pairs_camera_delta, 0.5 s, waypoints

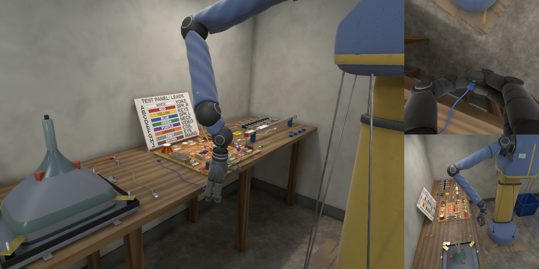R 51 253 997, -8 93 36, -30 32 -90, 0, tips 0 -15 159, 15 1 158, -15 14 160. Base. Camera 1232, 0 -96 -29

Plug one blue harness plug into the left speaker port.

position x=+13 y=+57 z=+3 rotation rx=+7.8 ry=-2.5 rz=+8.2 thumb thumb_x=+0 thumb_y=+4 thumb_z=-2 index index_x=+0 index_y=+0 index_z=+0 middle middle_x=+0 middle_y=-7 middle_z=-3 | base forward=+0 left=+0 turn_left=+0.0
